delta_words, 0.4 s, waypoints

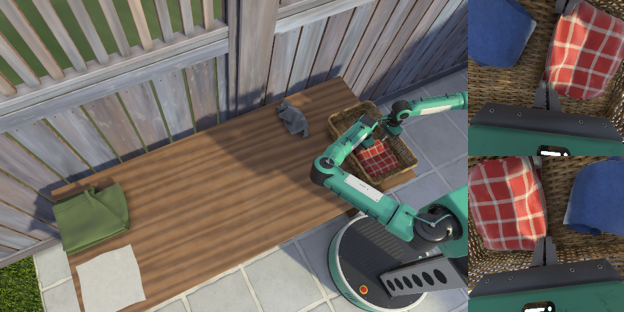R 773 1481 812, -7 98 -19, -42 15 89, 2. L 653 1482 758, 19 98 -7, 43 -14 -89, 3. Base. Camera 2326, 1 90 43, 100 -1 0

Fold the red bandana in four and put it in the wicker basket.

R left 2 down 3 away 2 open 1 L left 1 down 3 away 2 open 3 B500500500
